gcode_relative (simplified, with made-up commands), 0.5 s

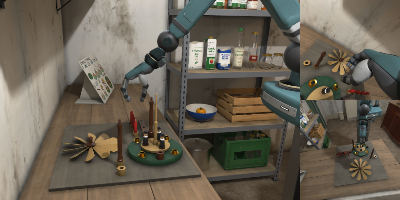R 606 -101 240, 0 1 -100, 98 -22 -1, 33, tips 15 23 125, 24 71 125, 7 71 125. Camera 608 848 521, -6 -96 -29, -100 5 2

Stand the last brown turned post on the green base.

G91 G1 X43.7 Y77.6 Z-21.5 A-0.8 B-0.3 C8.8 S32.6
